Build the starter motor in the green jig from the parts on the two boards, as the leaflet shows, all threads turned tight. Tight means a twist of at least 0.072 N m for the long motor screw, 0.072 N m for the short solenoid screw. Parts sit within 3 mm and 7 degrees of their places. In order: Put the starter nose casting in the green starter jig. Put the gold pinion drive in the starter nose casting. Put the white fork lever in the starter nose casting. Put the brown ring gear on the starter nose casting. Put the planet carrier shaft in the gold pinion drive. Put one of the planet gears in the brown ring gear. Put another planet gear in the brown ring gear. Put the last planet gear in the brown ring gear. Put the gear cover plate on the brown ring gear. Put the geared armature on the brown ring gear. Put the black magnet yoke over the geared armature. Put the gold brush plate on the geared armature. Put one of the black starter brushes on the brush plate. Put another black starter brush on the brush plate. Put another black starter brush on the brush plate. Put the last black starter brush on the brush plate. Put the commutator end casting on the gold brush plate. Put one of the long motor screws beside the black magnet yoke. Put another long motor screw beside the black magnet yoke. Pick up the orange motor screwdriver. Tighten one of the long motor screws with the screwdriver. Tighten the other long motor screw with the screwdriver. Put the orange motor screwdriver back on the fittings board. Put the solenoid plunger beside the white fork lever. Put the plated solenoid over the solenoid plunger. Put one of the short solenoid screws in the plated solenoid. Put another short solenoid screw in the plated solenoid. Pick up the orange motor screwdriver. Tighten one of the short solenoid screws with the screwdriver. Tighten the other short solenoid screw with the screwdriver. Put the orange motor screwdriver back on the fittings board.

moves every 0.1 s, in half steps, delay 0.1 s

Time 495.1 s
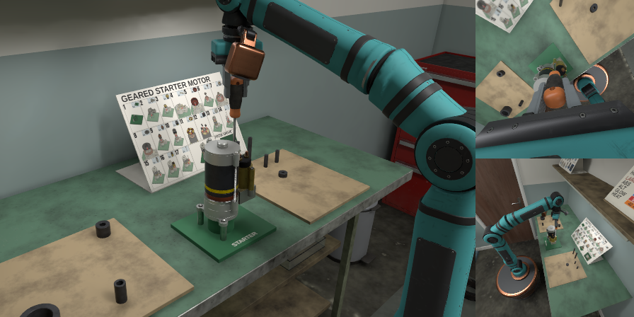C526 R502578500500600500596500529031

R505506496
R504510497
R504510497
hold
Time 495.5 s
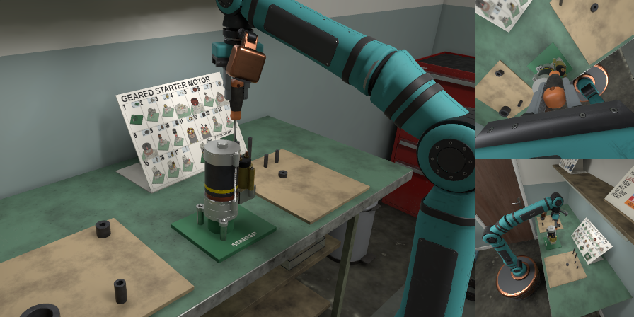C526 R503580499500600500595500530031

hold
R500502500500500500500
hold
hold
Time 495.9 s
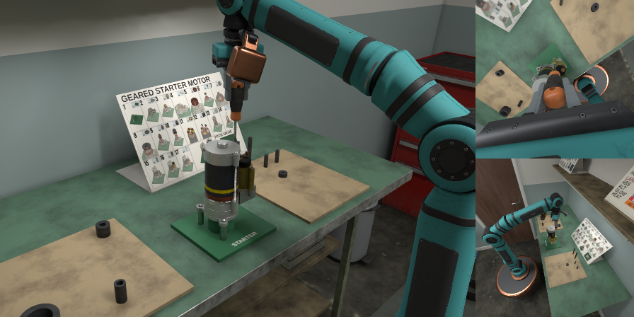C526 R503580499500600500595500530031

R501502498500546500500
R503502499500592500500
R504502497500620500500
R504502497500624500500
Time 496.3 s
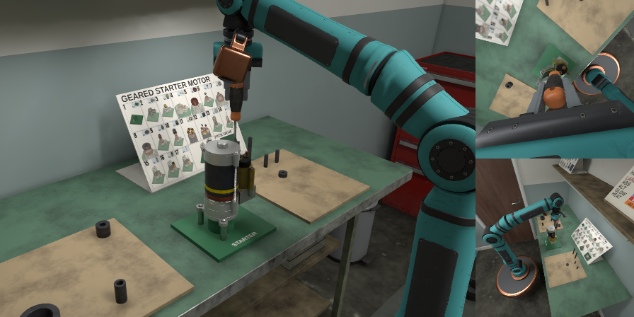C526 R503580499500600500600500494031

R504504497500626500500
R502502497500628500500
R502502497500626500500
R502502497501626498500
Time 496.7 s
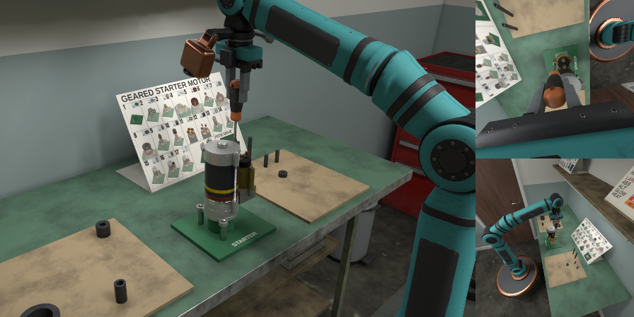C526 R503580499500600500564500423031

R502502497500626500500
R502502497500626500500
R502502497500626500500
R500502496501626498500
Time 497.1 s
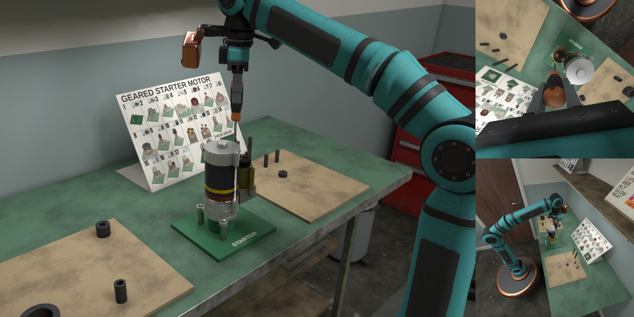C526 R503580499499600500488500401031

R500502496499626497500
R500502496498626499500
R500502496498626499500
R499502497498626499500
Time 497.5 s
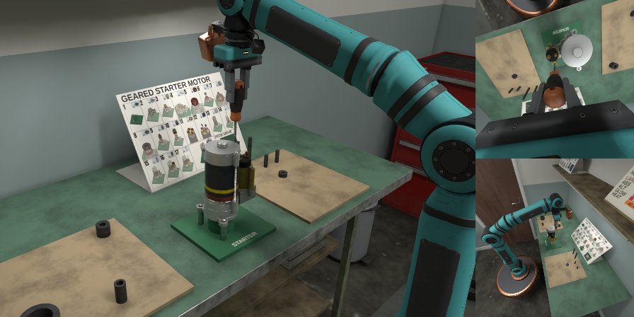C526 R503580499499600500419500441031

R499502497498626499500
R499502497498626499500
R499502497498626499500
R499500497498626499500
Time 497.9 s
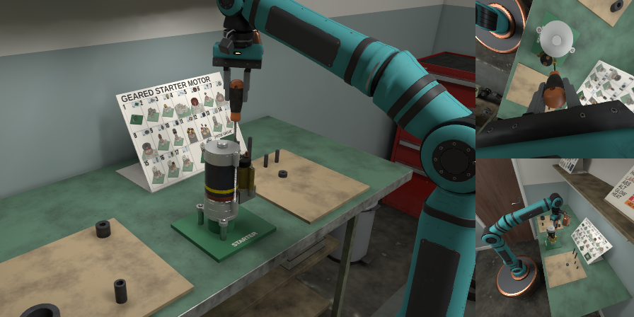C526 R503580499500600501402500519031

R498502499498626499500
R500502500498626499500
R500502500499626502500
R500500500499626502500
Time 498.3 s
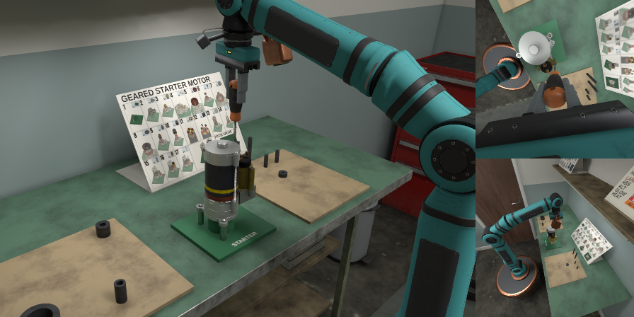C526 R503580499500600500447500585031

R500500500500626500500
R500500500498618499500
R500494500499578502500
R503490499499526502500
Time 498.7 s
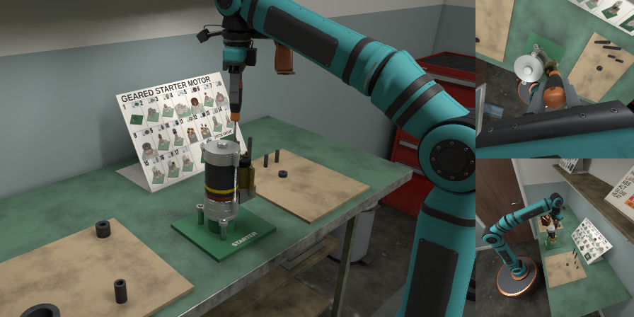C526 R502580499501600500522500598031

R501488498499460502500
R502492497499410502500
R502496497500384500500
R502498497502378501500
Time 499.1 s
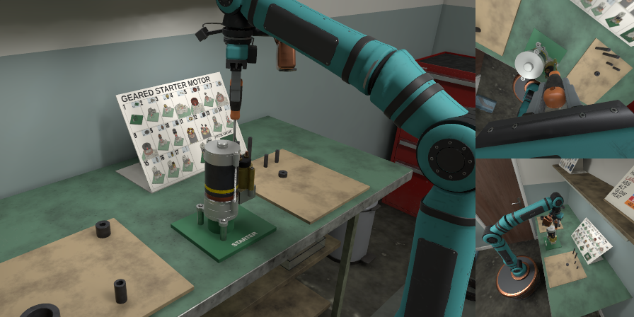C526 R502579499500600499492501600031

R502496497502376501500
R502496497502374501500
R502498497502374501500
R502498497500376500500
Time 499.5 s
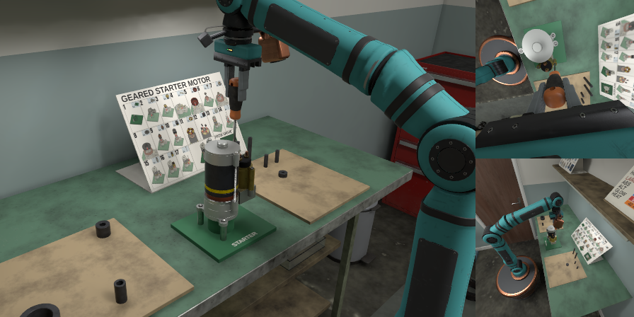C526 R502579499500600500422500563031

R504498497500376500500
R504496497500376500500
R504498497502376501500
R504496497501376503500
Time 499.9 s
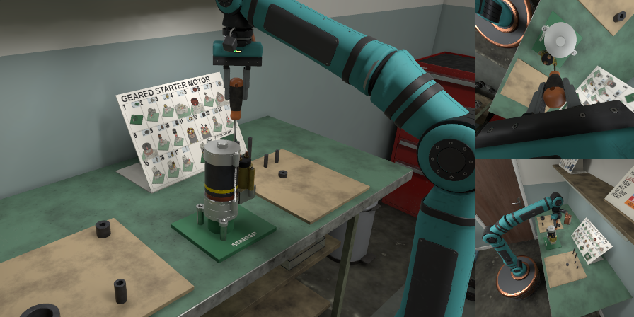C526 R503579499501600500401501487031

R504498497499376502500
R504496500500374500500
R503498499500374500500
R503496499500376500500
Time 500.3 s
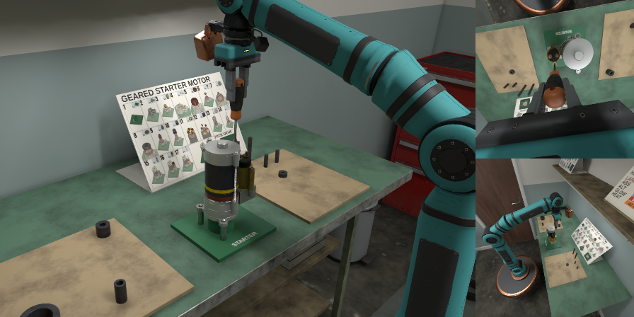C526 R503579499500600500442500419031

R503498499499376502500
R502498501499376502500
R502498501500376500500
R502496501500376500500
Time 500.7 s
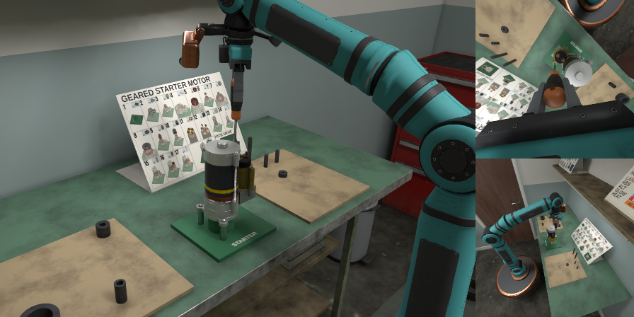C526 R503579499500600500519500402031

R500496500500376500500
R500498500500374500500
R501498498500374500500
R501498498500382500500
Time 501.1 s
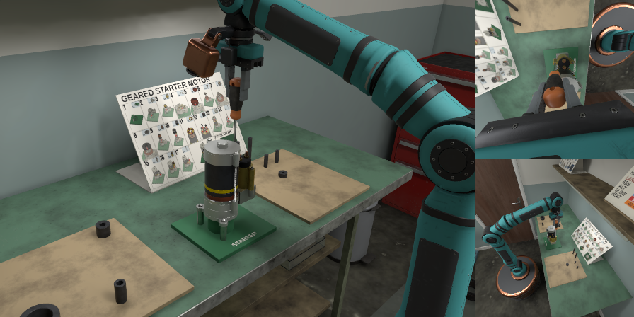C526 R503579499499600500585501447031

R501498498498422499500
R500500500501464498500
R500504500
R501506498
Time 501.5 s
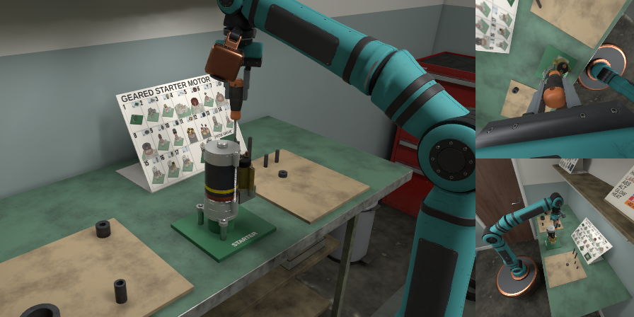C526 R503580499500600500599500489031

R502506497500500500500
hold
hold
R503500499500546500500
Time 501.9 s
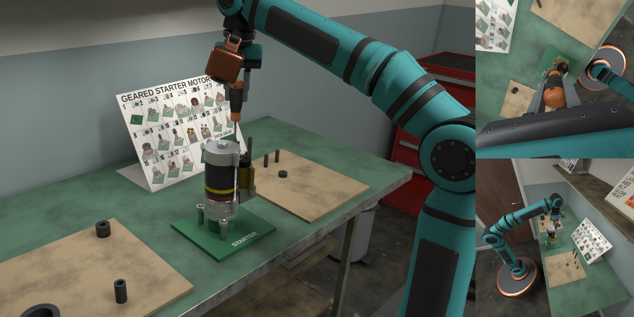C526 R503580499500600500599500490031

R503500499500592500500
R504500497500620500500
R504500497500626500500
R504500497500626500500
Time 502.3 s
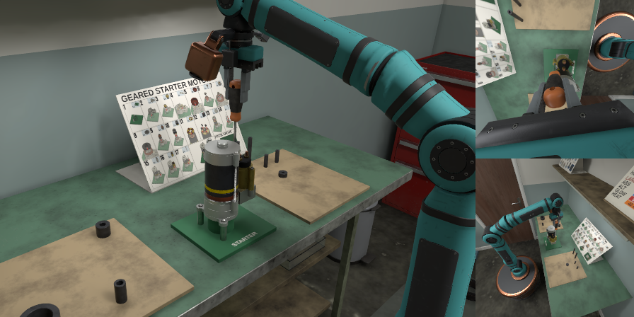C526 R503580499500600500579500438031

R502502497500626500500
R503500495500626500500
R503500495500626500500
R502500497500626500500
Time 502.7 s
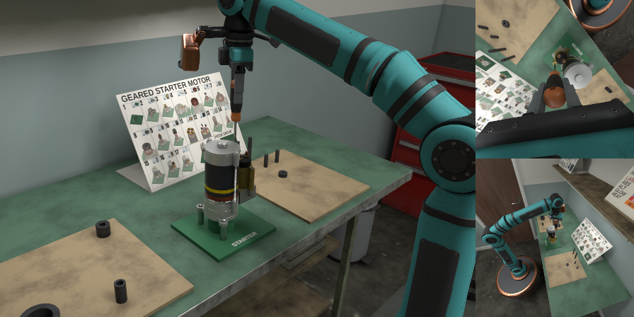C526 R503580499500600500508500400031

R500502496498626499500
R500500496498626499500
R500500496500626500500
R500500496500626500500
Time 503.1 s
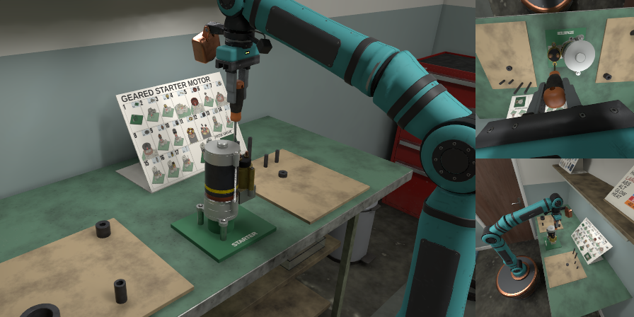C526 R503581499500600500433500426031

R499500497498626499500
R499500497498624499500
R499500497498624499500
R499500497500626500500
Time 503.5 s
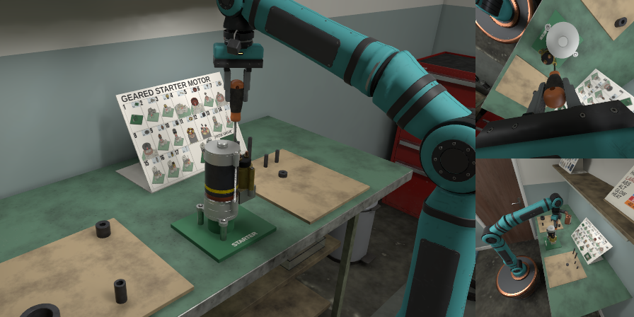C526 R503581499500600500400500499031

R499500497500626500500
R498500499498626499500
R500500500497624501500
R500500500499626502500
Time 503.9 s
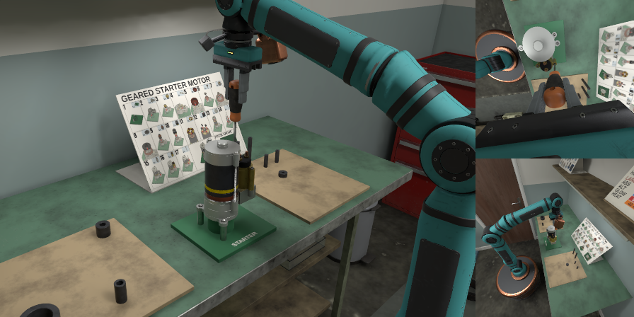C526 R502581499500600501431500573031

R501500498499626502500
R500500500500626500500
R500500500499616502500
R500494500499576502500
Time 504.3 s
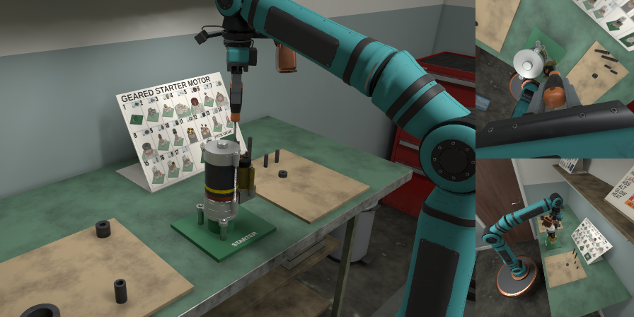C526 R502581499500600501506499600031

R501490498499524502500
R501488498499460502500
R502492497499412502500
R504494497500384500500
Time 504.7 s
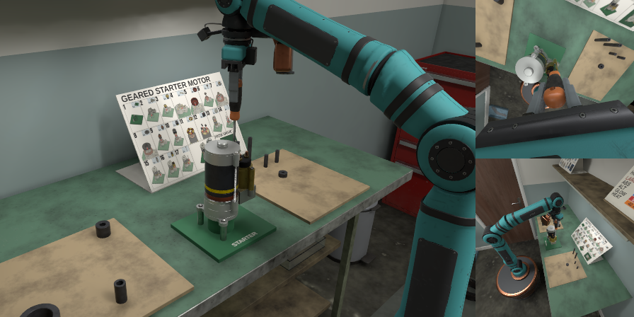C526 R502580499500600500512500599031

R502498497502376501500
R502498497502376501500
R503498495502376501500
R502496497500376500500
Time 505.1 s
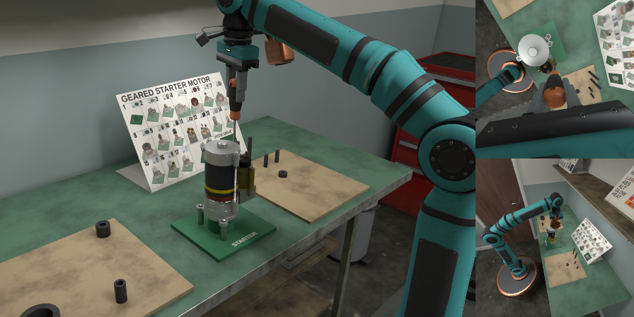C526 R502580499500600500437500578031

R502496497500374500500
R504498497500374500500
R504498497502376501500
R504496497502376501500
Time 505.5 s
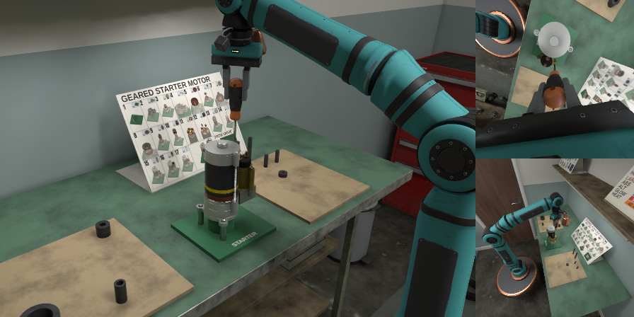C526 R503580498501600499400501507031

R503496499502376501500
R503498499500374500500
R504498500499376502500
R504498500499376502500
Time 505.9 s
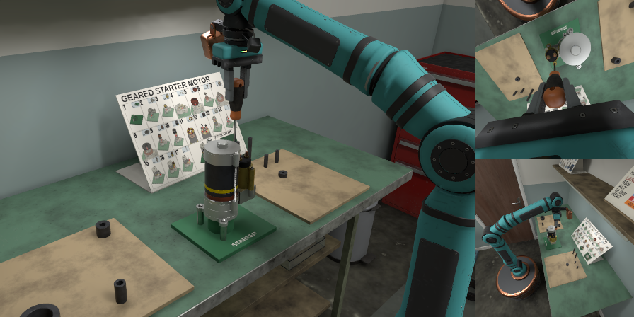C526 R503580499500600500427501432031

R504496500500376500500
R503496499500374500500
R501498498498376499500
R500498500498376499500
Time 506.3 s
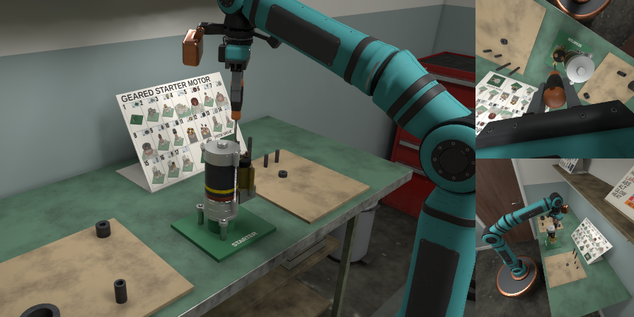C526 R503579499500600500499500400031

R500498500500376500500
R502496501500374500500
R503496499500376500500
R501498498500376500500
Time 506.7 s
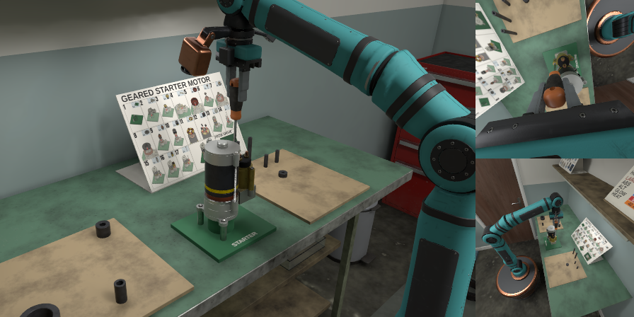C526 R503579499500600500572500431031

R500498500498384499500
R501498498498420499500
R500500500500462500500
R501504498
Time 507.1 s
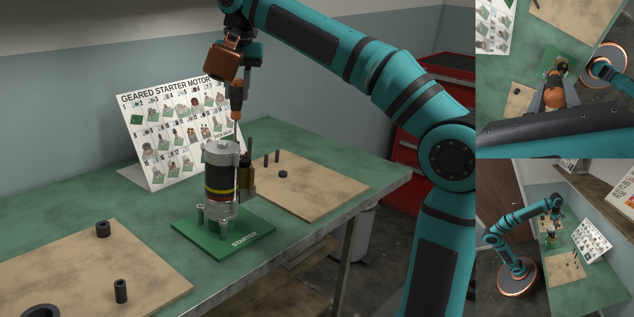C526 R503580499500600500599500488031

R502508497
hold
R501502498500500500500
hold
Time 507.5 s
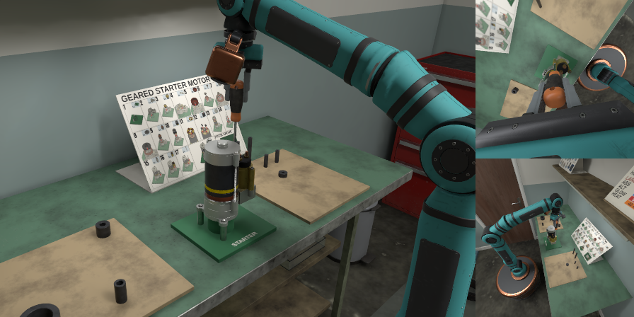C526 R503581499500600500599500490031

hold
hold
R503500499500546500500
R503500499500592500500
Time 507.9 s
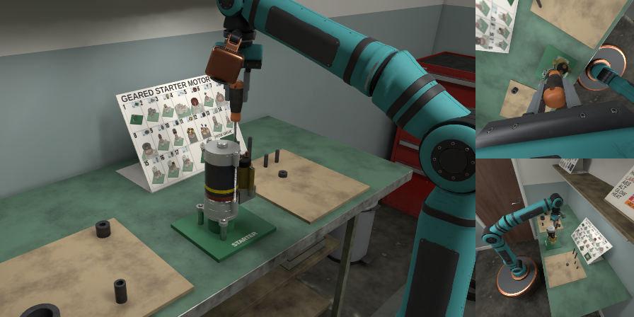C526 R503581499500600500599500488031

R504500497500620500500
R504500497500624500500
R502500497500626500500
R502502497500628500500
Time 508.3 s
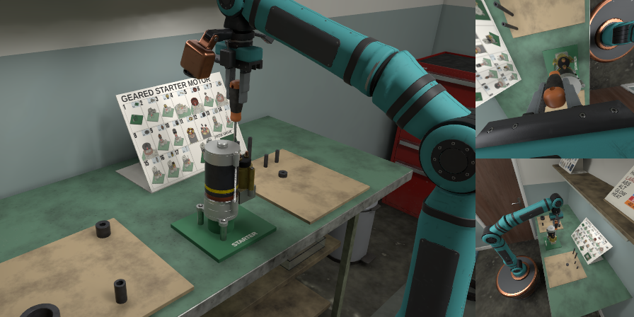C526 R503581499500600500564500424031

R502500497500626500500
R503500495500626500500
R502500497500626500500
R500502496498626499500
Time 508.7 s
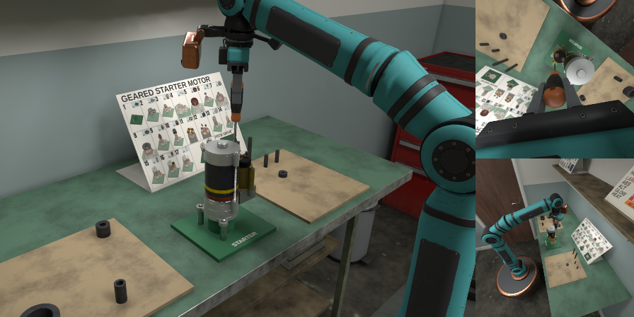C526 R503581499499600500487500401031

R500500496498624499500
R500500496498624499500
R500500496498624499500
R500502496498626499500
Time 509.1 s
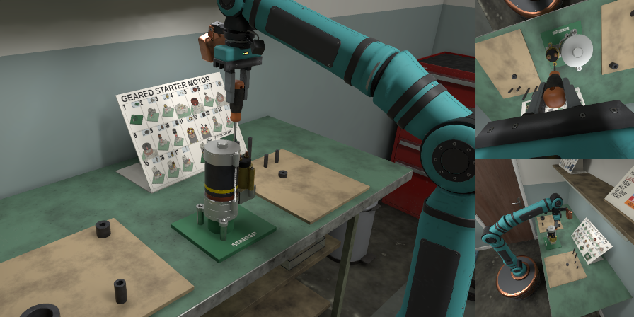C526 R503581499500600500419500441031

R499500497498626499500
R499500497498626499500
R499500497498626499500
R499500497498626499500
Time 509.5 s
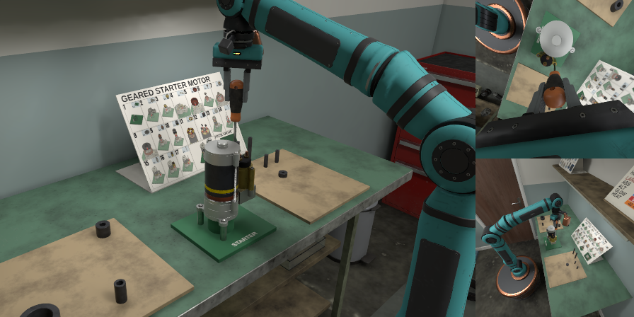C526 R503581499500600500402500520031

R499500497500624500500
R498500499498624499500
R500500500497624501500
R500500500497626501500
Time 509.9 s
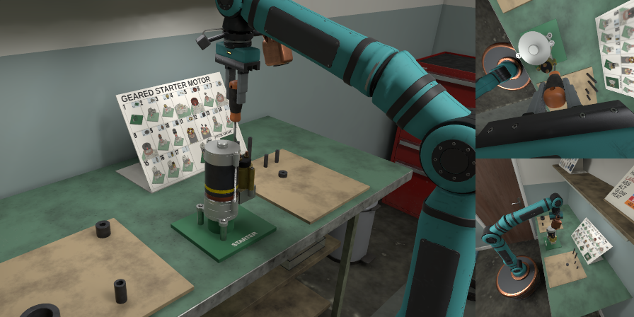C526 R502581499500600501447500585031

R501500498499626502500
R501500498500618500500
R501494498499576502500
R501490498497524501500
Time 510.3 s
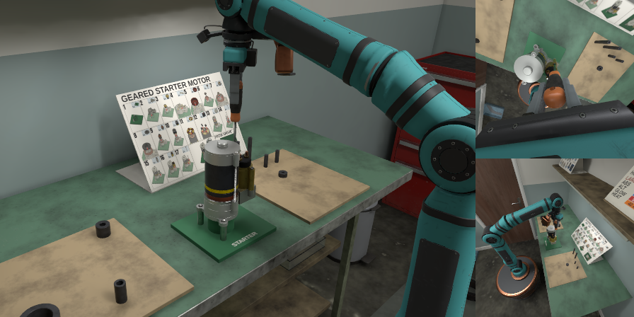C526 R502581499500600501522499597031

R501488498499460502500
R502492497499412502500
R502494497500384500500
R502496497502376501500
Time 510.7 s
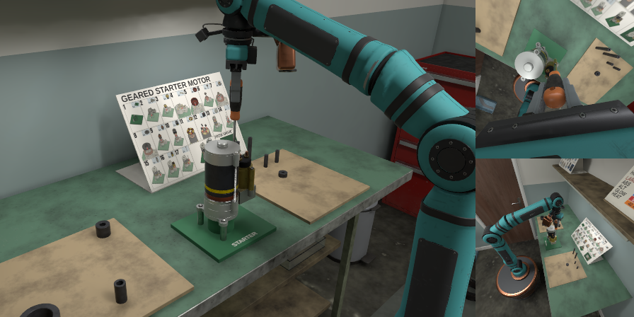C526 R502580499500600499493501600031

R502498497502376501500
R502498497502376501500
R504498497502376501500
R502498497500374500500
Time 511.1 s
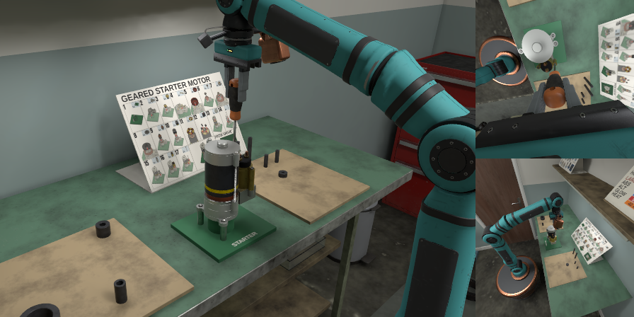C526 R502580499500600500423500563031

R504496497500374500500
R504496497500376500500
R504496497502376501500
R504498497501376503500
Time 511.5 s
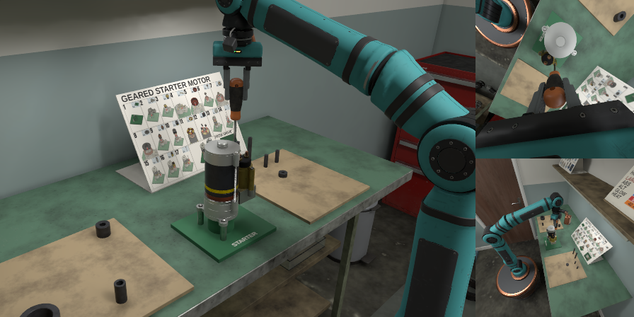C526 R503580499501600500401501487031

R504498497499374502500
R503498499500376500500
R502498501500376500500
R503496499500376500500
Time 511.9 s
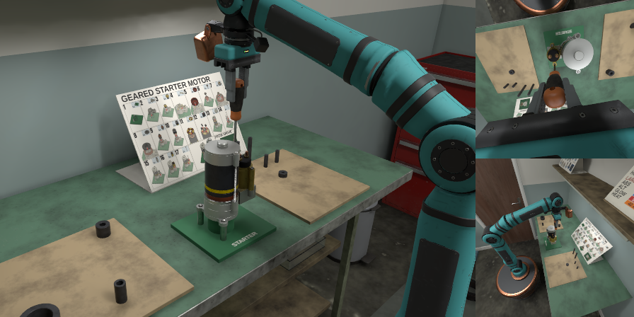C526 R503580499500600500442500419031

R504496500499374502500
R503496499499376502500
R502498501500376500500
R500498500500376500500
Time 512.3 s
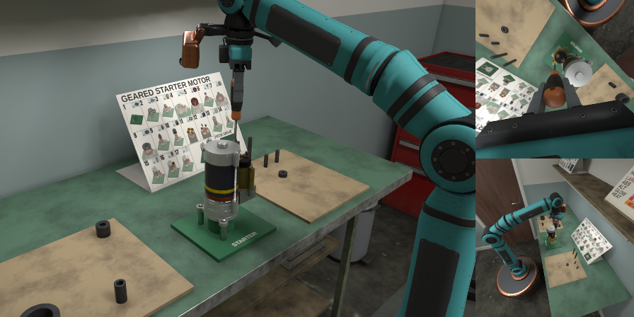C526 R503579499500600500519500402031

R500498500500374500500
R500498500500374500500
R500498500500376500500
R500498500498384499500
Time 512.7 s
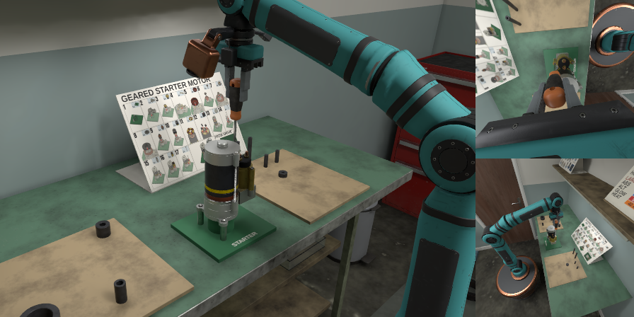C526 R503580499499600500585501447031

R501498498498420499500
R501500498
R504504497
R503506499
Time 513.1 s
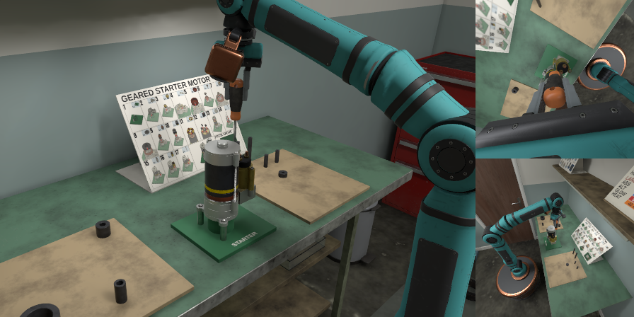C526 R503580499500600499599500489031

R503504499
R501502498
hold
hold
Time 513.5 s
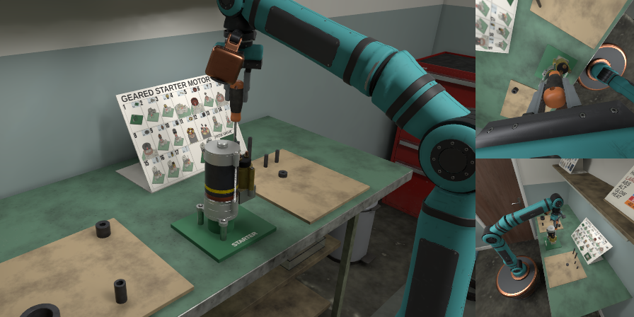C526 R503581499500600500599500489031

R502500497500544500500
R502502497500590500500
R502502497500620500500
R504500497500626500500
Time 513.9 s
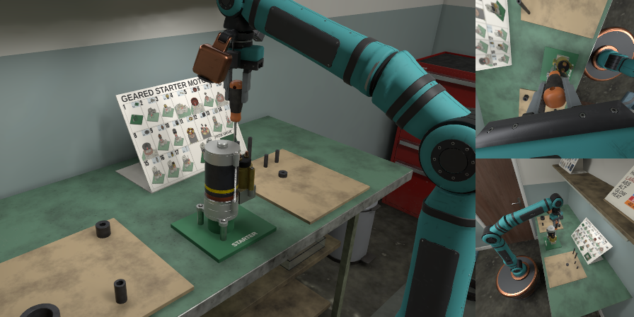C526 R503581499500600500590500456031

R504502497500626500500
R502502497500628500500
R502502497500628500500
R502500497500626500500
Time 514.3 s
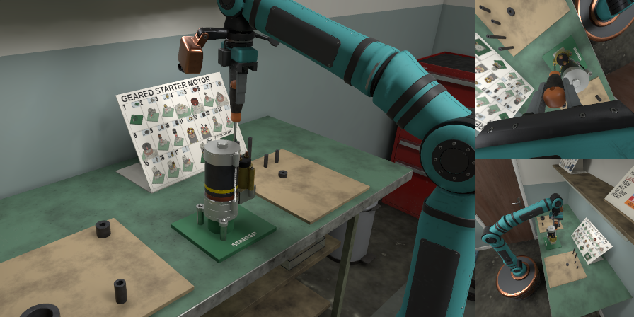C526 R503581499500600500528500404031

R502500497500626500500
R500502496500626500500
R500500496500626500500
R500500496498626499500
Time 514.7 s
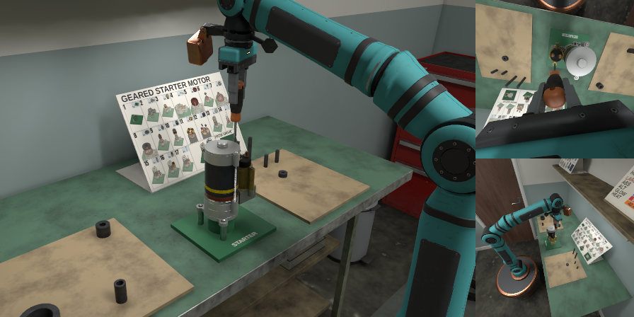C526 R503581499500600500449500414031

R500500496498628499500
R500502496498626499500
R499500497500626500500
R499500497498626499500
